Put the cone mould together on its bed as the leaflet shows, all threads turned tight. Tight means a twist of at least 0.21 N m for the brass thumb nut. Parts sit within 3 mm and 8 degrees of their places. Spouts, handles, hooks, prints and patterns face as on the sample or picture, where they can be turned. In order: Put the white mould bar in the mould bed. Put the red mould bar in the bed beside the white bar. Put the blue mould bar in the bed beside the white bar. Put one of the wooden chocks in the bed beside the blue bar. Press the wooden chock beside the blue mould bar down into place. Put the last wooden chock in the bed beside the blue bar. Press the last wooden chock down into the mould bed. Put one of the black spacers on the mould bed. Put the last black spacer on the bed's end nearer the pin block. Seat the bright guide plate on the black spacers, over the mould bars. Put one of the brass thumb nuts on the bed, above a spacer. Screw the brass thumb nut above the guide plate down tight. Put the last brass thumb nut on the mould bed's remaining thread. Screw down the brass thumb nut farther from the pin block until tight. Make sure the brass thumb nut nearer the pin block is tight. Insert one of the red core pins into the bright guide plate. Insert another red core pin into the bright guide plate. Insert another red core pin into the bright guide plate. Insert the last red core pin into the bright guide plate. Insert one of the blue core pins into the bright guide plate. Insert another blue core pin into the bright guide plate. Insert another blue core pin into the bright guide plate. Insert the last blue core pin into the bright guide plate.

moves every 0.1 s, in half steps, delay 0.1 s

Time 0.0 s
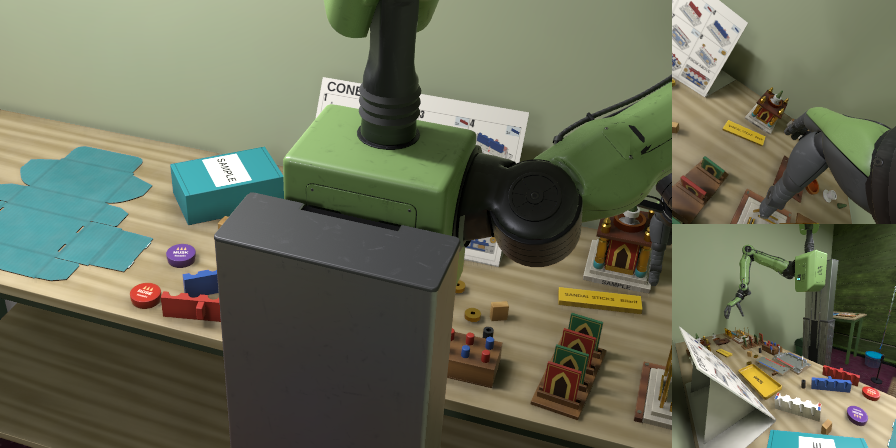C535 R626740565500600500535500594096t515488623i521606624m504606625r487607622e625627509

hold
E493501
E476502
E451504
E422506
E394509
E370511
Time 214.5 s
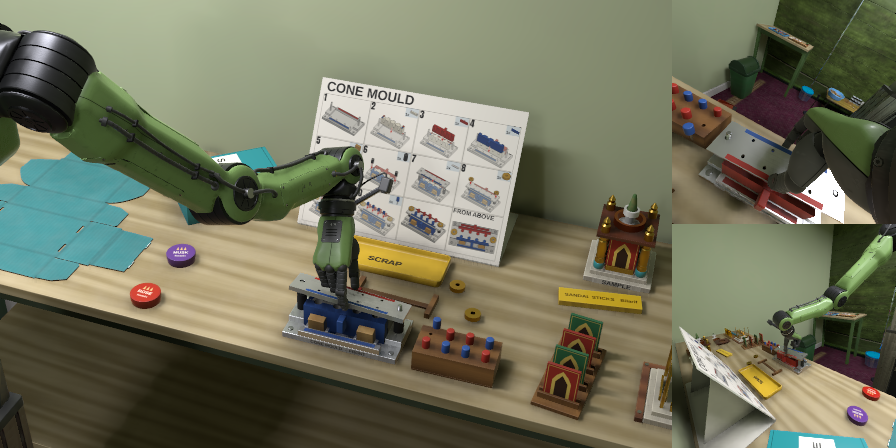C535 R504777585518598495472500404029t517517624i515576625m506545563r490542556e456710561

Rt499489500i500511500m500499505r500499504
R500500500500500500500t499491500m500500506r500499505
Rt499495500m500500506r500499505
Rm500500506r500499506
Rm500499505
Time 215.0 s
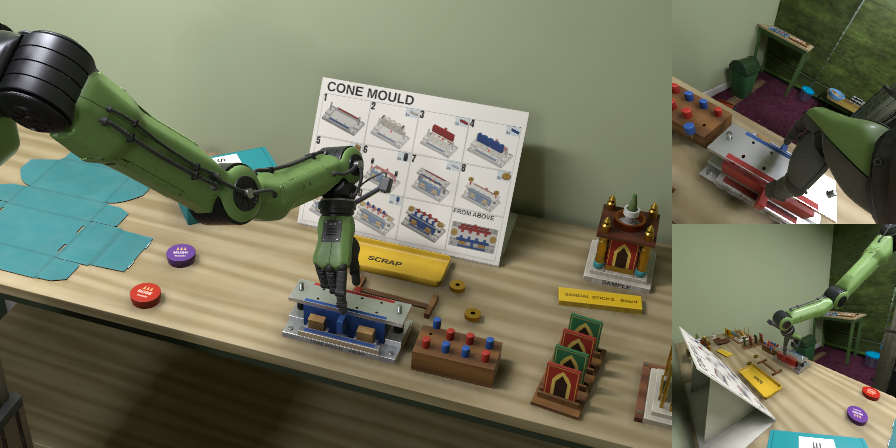C535 R504777585518598495472500404044t516506625i515586625m506544569r490541561e456710561

hold
hold
R500494500498504502500m500500501r500500501
R500488500494510503500
R500486502494512505500
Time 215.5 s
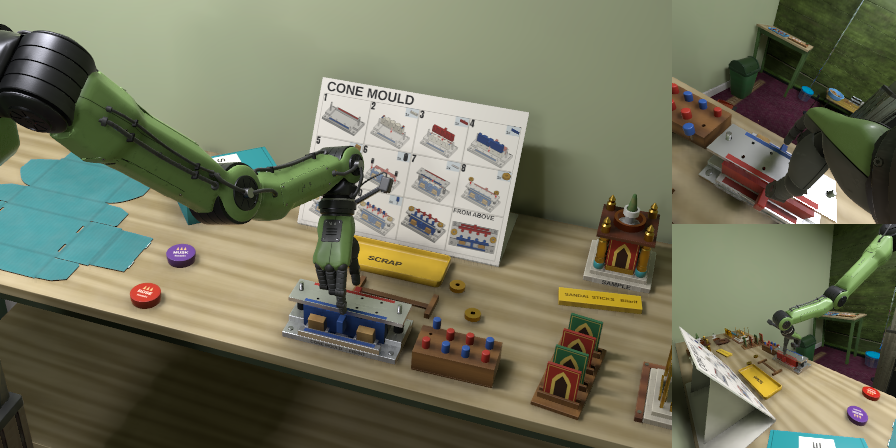C535 R504776585517598494471499404044t515506625i515587625m506543574r490540565e456709562

R500486502494512505500
R500488502496510502500
R500492500496508502500
hold
R500498500
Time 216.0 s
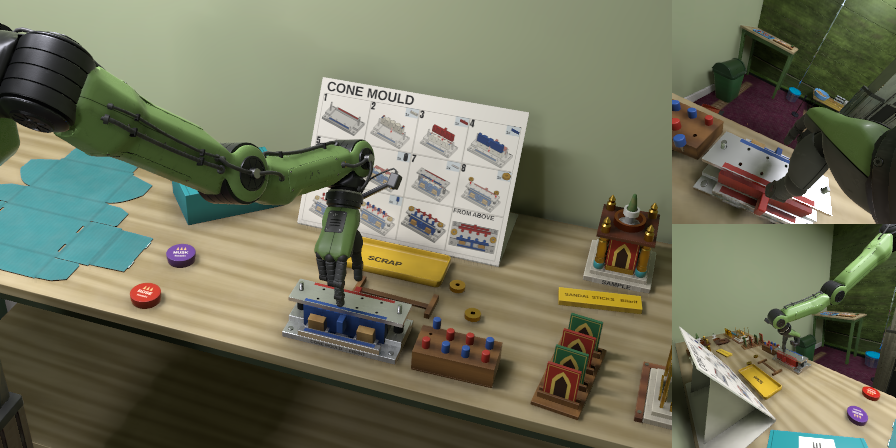C535 R504773585513598488461494408044t515506625i515587625m506543574r490540566e458704567

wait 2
Rt500499500i500501500
Rt500496500i500506500
Rt500489500i500512500
Rt500485499i500516499
Rt500486498i500512498
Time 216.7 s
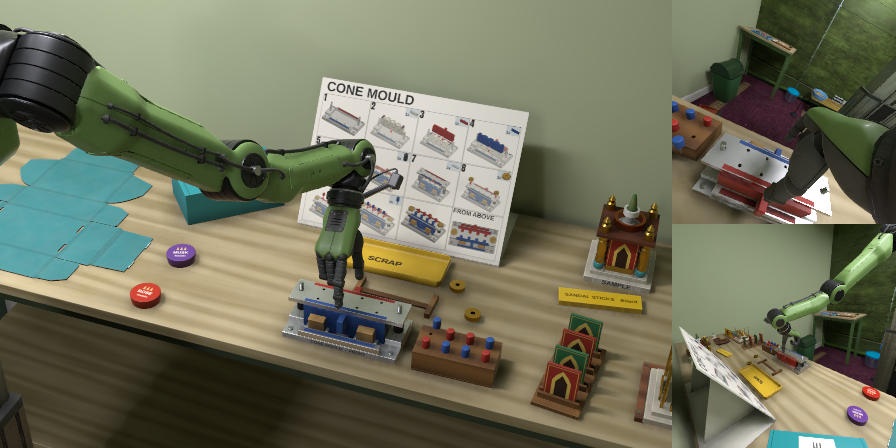C535 R504773585513598488461493408056t515499625i515596626m506543574r490540566e459703568

hold
hold
hold
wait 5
R510496501502494502500t500511502i500488502
R520494502506488503500t500516501i500482498
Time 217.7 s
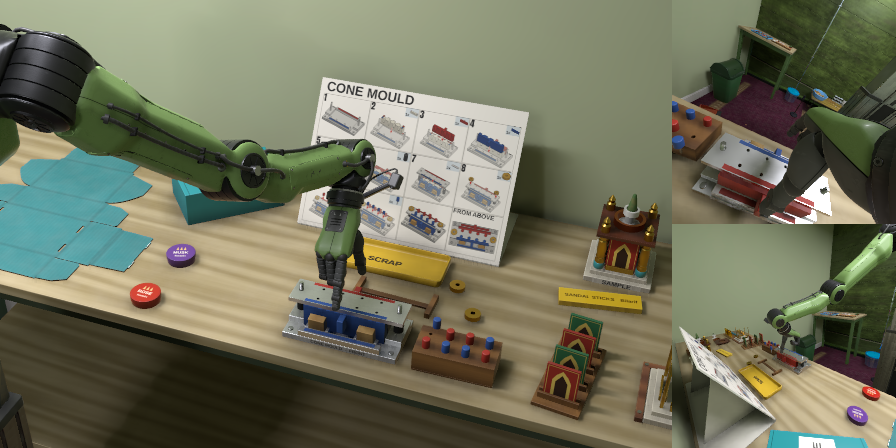C535 R504773585513598488461493408071t515488623i515605624m506543574r490540566e459703568

R532490502509480507500t500516497i500484496
R538488502511474509500t499512492i500488487
R545486503513470507500t500512483i501489485
R545486503511466507500t501509486i501494490
R545484503511466507500t500505492i500497495
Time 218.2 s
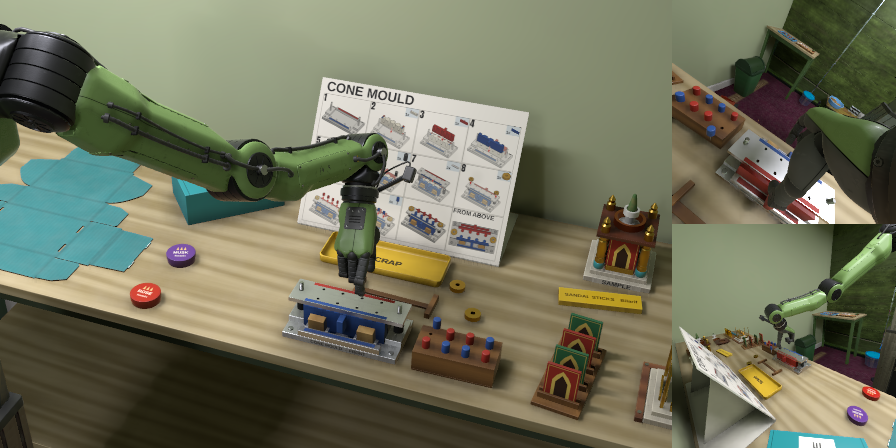C535 R513771586508600498480500402036t516510616i515580613m506543574r490540566e462702565

R543482503509466507500t499501500i499501500
R543482503509464505500t500504500i501496498m500500498r500500499
R543482503508464503500t500501499i500500499m500501500r499500500
R541482504506464503500t501505498i501496499m500500498r500500498
R539482504506464503500t500499500i500499500m500500501r500500501
